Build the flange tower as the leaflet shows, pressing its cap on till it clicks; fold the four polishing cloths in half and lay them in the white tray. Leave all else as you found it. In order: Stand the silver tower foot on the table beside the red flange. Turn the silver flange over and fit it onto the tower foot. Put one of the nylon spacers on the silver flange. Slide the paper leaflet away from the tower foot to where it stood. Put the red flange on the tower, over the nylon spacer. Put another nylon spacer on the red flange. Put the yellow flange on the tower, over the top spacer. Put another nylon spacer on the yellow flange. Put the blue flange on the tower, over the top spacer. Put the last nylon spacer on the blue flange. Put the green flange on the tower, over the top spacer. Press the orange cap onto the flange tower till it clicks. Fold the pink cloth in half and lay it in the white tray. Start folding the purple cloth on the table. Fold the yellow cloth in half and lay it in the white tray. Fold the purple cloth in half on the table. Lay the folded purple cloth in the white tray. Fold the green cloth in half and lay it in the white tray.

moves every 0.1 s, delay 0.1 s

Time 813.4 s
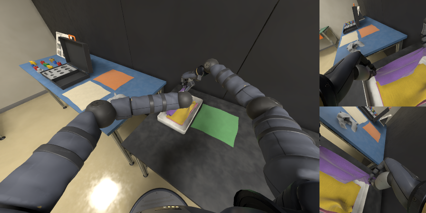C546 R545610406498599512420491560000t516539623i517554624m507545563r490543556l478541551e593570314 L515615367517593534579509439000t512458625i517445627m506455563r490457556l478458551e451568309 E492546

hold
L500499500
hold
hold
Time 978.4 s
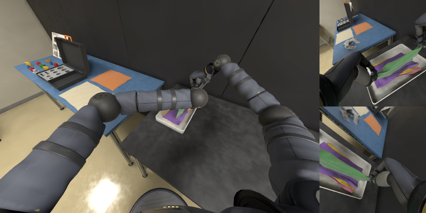C546 R557604396509599511422500563000t510541625i517551625m506545563r490543556l478542551e602574306 L528607356524593528575500434000t513470623i518456623m507455563r490457556l478458551e457561309 E492546

R500512500 L500515499
R499514500 L499514500
R498514501 L498513501
R496514502 L496513502e496513498
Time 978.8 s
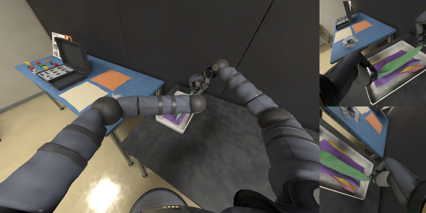C546 R557610396509599511422500563000t510541625i517551625m506545563r490543556l478542551e602576306 L528614355524593528575500434000t513470623i518456623m507455563r490457556l478458551e457564309 E492546

R494514503 L495511503e496514498
R493512504501500501500 L492510504501500500500
R491510506 L490509506
R490510506 L490509506
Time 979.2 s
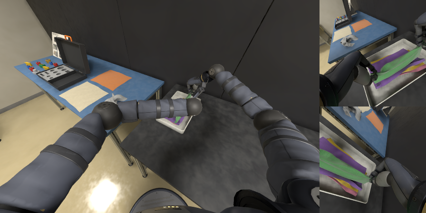C546 R555616397509599511422500563000t510541625i517551625m506545563r490543556l478542551e600579306 L526619357524593528575501434000t513470623i518456623m507455563r490457556l478458551e456569308 E492546

R490510506501500501500 L490508506501500501500e494509499
R491510506 L490508506e495513498
R490510506 L490508506e493511498
R490510506 L490509506
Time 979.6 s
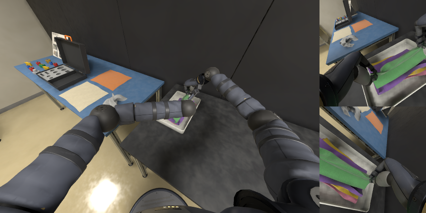C546 R551620400507599512422498563000t510541625i517551625m506545563r490543556l478542551e596581308 L522622360524593529575502434000t513470623i518456623m507455563r490457556l478458551e452573308 E492546

R489510506 L490509506501499500500
R489510506501500501500 L489509506501499501500
R490509506 L490509506
R490509506 L490509506
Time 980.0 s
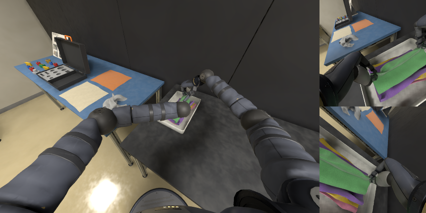C546 R546625403507599512422497563000t510541625i517551625m506545563r490543556l478542551e591583310 L518627363523593530575503434000t513470623i518456623m507455563r490457556l478458551e450576307 E492546

R490509506 L489508506e492508498
R489509506501500501500 L489508507501500501500e493512496
R489509506 L490509507e494512496
R490509507 L490508506e493506498
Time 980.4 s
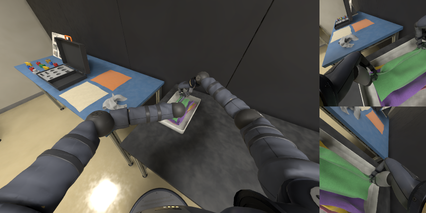C546 R542629406506599513422496563000t510541625i517551625m506545563r490543556l478542551e587584312 L513630366522593531575504434000t513470623i518456623m507455563r490457556l478458551e447579306 E492546

R491509507501501500500 L490508506
R492507505 L492506505501500501500
R495504502501500501500 L494504503
R497501501
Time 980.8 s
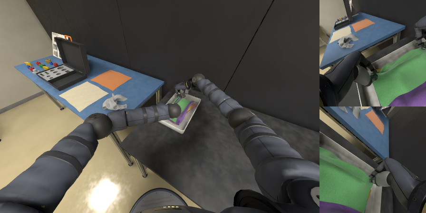C546 R538633408506599514423495563000t510541625i517551625m506545563r490543556l478542551e581585314 L509634368521593531575505434000t513470623i518456623m507455563r490457556l478458551e444581306 E492546

R499501500500500500500
R500500500
hold
hold
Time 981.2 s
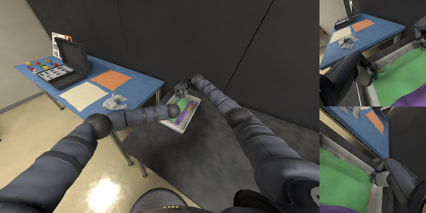C546 R537633409505599514423495563000t510541625i517551625m506545563r490543556l478542551e580585314 L508634369521593532575506434000t513470623i518456623m507455563r490457556l478458551e444581306 E492546

hold
R500499500t507523491i504479490m500500501r500500501 L500499500t504482495i503515493m500500501l500500501
R499499500t506508496i501494496m500499505r500499502l501498502 L499499501t503491498i500500499m500501505r500502504
R499499501t505492499i498512501m500498508r500498505l501498506 L498498501t502500500i498483502m500501509r500503508l501502505
R499498501t505486499i498517500m500500506r500498508l501498508 L498498501t502504501i497477503m500499508r500502506l501503507
R499498500t506485499i498518500m500501505 L498498501i497478501m500500506
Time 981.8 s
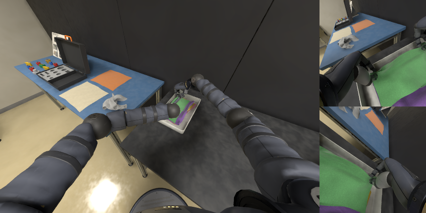C546 R537633409505599514423495563000t512538624i516555625m506543569r490541560l479540555e580585314 L508634369521593532575506434002t514469623i517447625m507456569r490460561l479459554e443581306 E492546

R499498500t502490500i499510500m500501503r500499505 Li498488500r500500502l500501504
R499499500t501497500i500503500r500500502l500500501 L498499501i499495500r500500502
Rm500500502 L498499501i500496500m500500501r500500502
R499499501t499501500r500500501 L498499501r500500502
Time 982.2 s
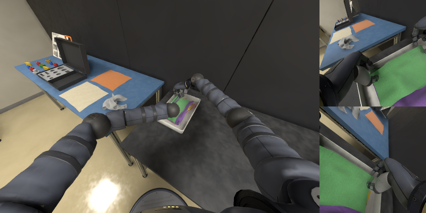C546 R536632409505599514423495563016t516526624i515569625m506544572r490540566l479539559e580584315 L507633369521592532575506434014t515474625i515434625m507456573r490460564l479461559e443581306 E492546

R499497501i500499500 L498498501
R499493500m500499501 L498494501i499496501
R499490500 L498490501
R499488500 L499489500i499499501
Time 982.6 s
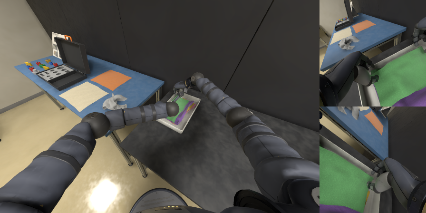C546 R536630409505599514423495563014t515526624i515568625m507544574r490540566l479539559e580584315 L507631370521592532575506435016t515474625i515431625m507456574r490460566l479461559e442580306 E492546

R500487499 L500488499i500502500
R505486497 L504485497
R509483495 L509482495
R510482493 L512481493e507488504
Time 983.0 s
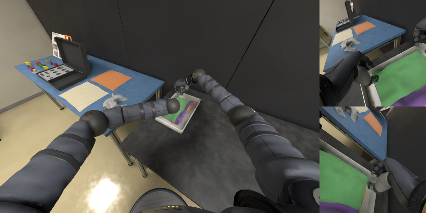C546 R538625409505599514423495563014t515526624i515568625m507543574r490540566l479539559e582582315 L508625369521592532575505434015t515474625i515432626m507456574r490460566l479461559e442578307 E492546

R511482493 L512481492
R511482493e515492497 L511481493
R510482493 L511481493
R512485492 L512484492
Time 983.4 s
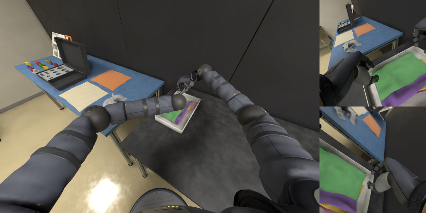C546 R542616406505599514423495563014t515526624i515568625m507543574r490540566l479539559e588579313 L513617366521592532575506434015t515474625i515432625m507456574r490460566l479461559e445573308 E492546

R514487491 L514487491
R515489491 L514489491
R513490491 L513489491e510491501
R508494494 L508493495e506491501
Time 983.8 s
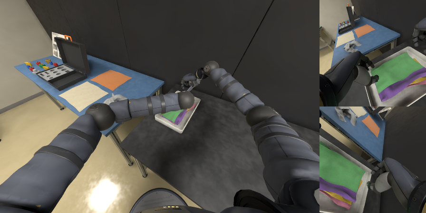C546 R548611402505599514423495563014t515526624i515568625m507543574r490540566l479539559e595578310 L518611362521593532575506434015t515474625i515432625m507456574r490460566l479461559e449571309 E492546

R502497498 Le502494501
L499501500
hold
hold
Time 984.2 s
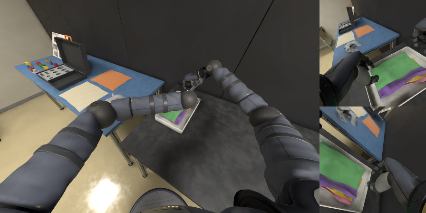C546 R549610401505599514423495563014t515526624i515568625m507543574r490540566l479539559e597577309 L520610361521592532575506434015t515474625i515432625m507456574r490460566l479461559e451568309 E492546

hold
R503498491499502500500t501491500i500509500 L495498496499502500500t500508500i500492500
R505496481499504501500t501482500i500517500 L489496493499504500500t500516500i500484500
R508494472499505501500t500475500i499524500 L483494490499505500500t500523500i500477500
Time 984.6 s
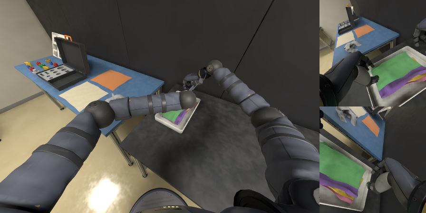C546 R550609398505599513424495565020t515522624i515572626m507543574r490540566l479539559e598577308 L518610360521593531574505433021t515478625i515428626m507456574r490460566l479461559e450568309 E492546

R510493465498507501500t500473500i500526499 L479493488499507500500t500526500i500474500
R511493462498508501500t500477499i500520499 L478492487499507500500t500524498i500477498
R511493462498507501500i501513498 L478492487499507501500
R512493462497507502500 L478493487498507501500e469495497
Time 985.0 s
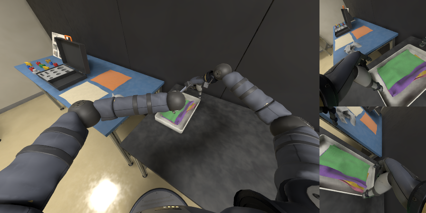C546 R554606383505599511431495573066t515491624i515602625m507543574r490540566l479539559e610578298 L510607355524593527567504426066t515508624i515397625m507456574r490460566l479461559e437568309 E492546

R512493462497508502500 L478493487498507500500e469493496
R511493463498508501500 L478493487498508500500
R511493463498507501500 L478493487499508501500
R511493462497507501500 L478493487499507501500
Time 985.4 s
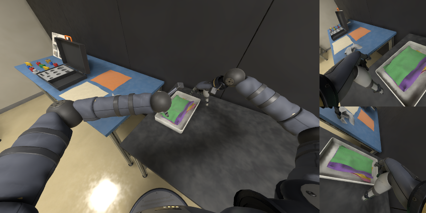C546 R559604367504600508440495580071t515488623i516605624m507543574r490540566l479539559e621574286 L500604349526594522558503419072t515512623i515394624m507456574r490460566l479461559e424566308 E492546

R512493462497508501500 L478493488498507500500
R512493463497508501500 L478493488498507500500
R511493463497507502500 L478493487498507501500
R511493462498507502500 L478492487499507501500e473492488
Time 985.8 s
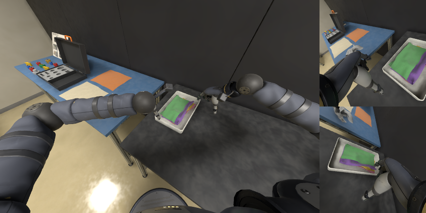C546 R564601350502600505450497587071t515488623i516605624m507543574r490540566l479539559e630565272 L490601344528594517549502413072t515512623i515394624m507456574r490460566l479461559e411565304 E492546

R511493462498508501500 L478492487499508500500e470491485
R511492462498508501500 L478493487498508500500
R511493464497507501500 L479493488498507500500
R509495472498505501500e501473470 L484495491499505500500
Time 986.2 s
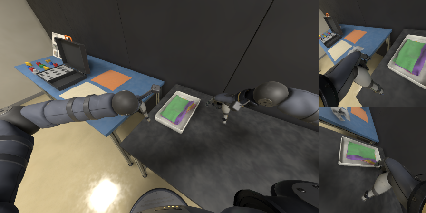C546 R569598333501600502461498592071t515488623i516605624m507543574r490540566l479539559e636549256 L481598338529595512539500408072t515512623i515394624m507456574r490460566l479461559e398562298 E492546

R506497482499504501500e499484480 L489497494499503500500
R503499492 L495499498
hold
R500500501499500500500 L500500500
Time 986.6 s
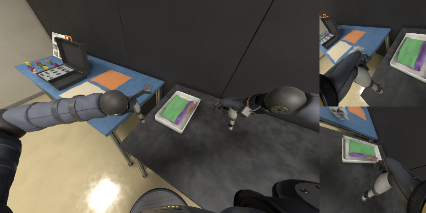C546 R571596326500600501465499594071t515488623i516605624m507543574r490540566l479539559e636540246 L477596336530595510535499406072t515512623i515394624m507456574r490460566l479461559e392561293 E492546

hold
hold
hold
hold
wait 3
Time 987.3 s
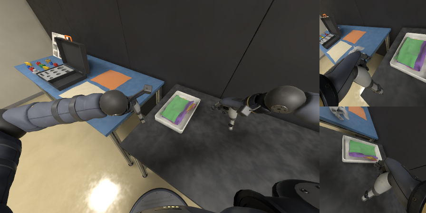C546 R571596326500600500465500594071t515488623i516605624m507543574r490540566l479539559e636541246 L477596336529595510535499406072t515512623i515394624m507456574r490460566l479461559e392561293 E492546

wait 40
E498500
E484498
E458494
E426490
E395485
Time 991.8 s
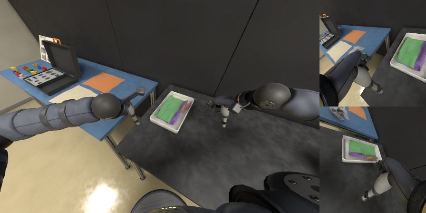C545 R561596333500600500456500590071t515488623i516605624m507543574r490540566l479539559e634541260 L466596333528595513544499410072t515512623i515394624m507456574r490460566l479461559e386561282 E486545

E370482
E354479
E347478
E350479
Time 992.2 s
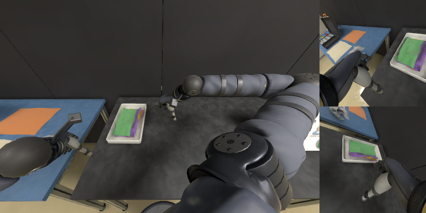C540 R497598349500600500415500553071t515488623i516605624m507543574r490540566l479539559e598542326 L417598299517595526585499447072t515512623i515394624m507456574r490460566l479461559e376563214 E454541

E363481
E386484
E416488
E451493
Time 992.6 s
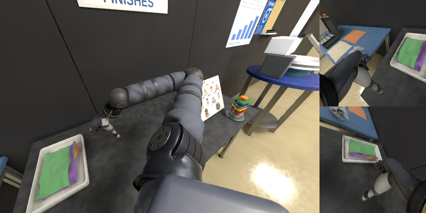C536 R432600328500600500400500498071t515488623i516605624m507543574r490540566l479539559e529544363 L393600242500595531600499502072t515512623i515394624m507456574r490460566l479461559e405565148 E421536

hold
hold
hold
hold
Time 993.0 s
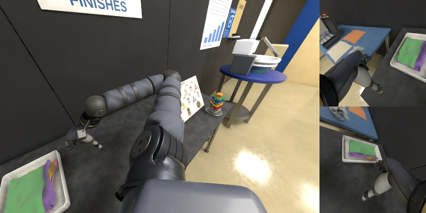C535 R421600319500600500401500486071t515488623i516605624m507543574r490540566l479539559e513544366 L392600229496595531599499514072t515512623i515394624m507456574r490460566l479461559e415565137 E414535

hold
hold
hold
hold
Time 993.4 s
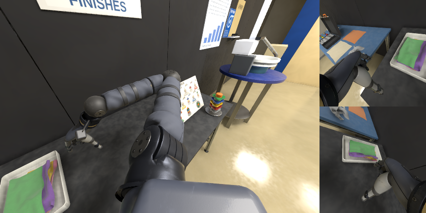C535 R421600319500600500401500486071t515488623i516605624m507543574r490540566l479539559e513544366 L392600229496595531599499514072t515512623i515394624m507456574r490460566l479461559e415565137 E414535

hold
hold
